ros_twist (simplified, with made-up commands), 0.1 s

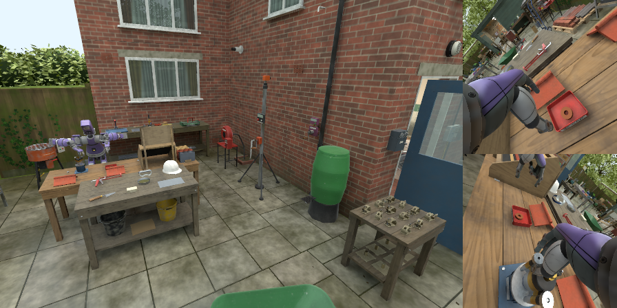R 488 -103 977, 0 0 -100, 54 84 0, 28, tips 16 25 124, 24 68 126, 6 68 125, -10 43 56. L 495 231 1003, 3 9 -100, -100 -1 -3, 49, tips 15 -3 124, 15 -90 125, 6 -44 74, -10 -40 66. Base. Camera 4045 544 2097, -85 40 -34, 42 91 1

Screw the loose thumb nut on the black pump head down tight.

right_twist: {linear: {x: 0.000, y: 0.000, z: 0.000}, angular: {x: -0.02, y: 0.01, z: 1.78}}
right_gripper: {position: 0.028}
right_thumb: {thumb_x: 0.000, thumb_y: 0.000, thumb_z: 0.000}
right_index: {index_x: 0.000, index_y: 0.000, index_z: 0.000}
right_middle: {middle_x: 0.000, middle_y: 0.000, middle_z: 0.000}
right_ring: {ring_x: 0.005, ring_y: -0.011, ring_z: 0.022}
left_twist: {linear: {x: 0.000, y: 0.000, z: 0.000}, angular: {x: 0.00, y: 0.00, z: 0.00}}
left_gripper: {position: 0.049}
left_thumb: {thumb_x: 0.000, thumb_y: 0.000, thumb_z: 0.000}
left_index: {index_x: 0.000, index_y: 0.000, index_z: 0.000}
left_middle: {middle_x: 0.000, middle_y: 0.000, middle_z: 0.000}
left_ring: {ring_x: 0.000, ring_y: 0.000, ring_z: 0.000}
cmd_vel: {linear: {x: 0.000, y: 0.000}, angular: {z: 0.00}}
